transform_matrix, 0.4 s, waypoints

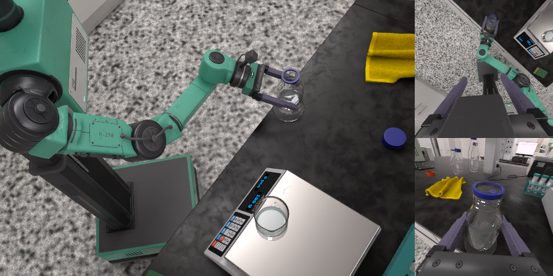R 614 -32 935, 87 -33 -37, -36 -93 0, 69. L 390 40 1322, 0 0 -100, 0 -100 0, 80. Camera 446 -608 1851, -7 47 -88, 98 -12 -15
right matrix: 0.346 -0.357 0.868 0.614 -0.134 -0.934 -0.331 -0.032 0.929 -0.002 -0.371 0.935; gripper: 0.069
left matrix: 1.000 0.002 -0.003 0.390 0.002 -1.000 -0.001 0.040 -0.003 0.001 -1.000 1.322; gripper: 0.080

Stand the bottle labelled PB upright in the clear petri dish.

right matrix: 0.345 -0.357 0.868 0.613 -0.133 -0.934 -0.331 -0.031 0.929 -0.001 -0.370 0.918; gripper: 0.059
left matrix: 1.000 0.002 -0.001 0.389 0.002 -1.000 0.000 0.041 -0.001 0.000 -1.000 1.322
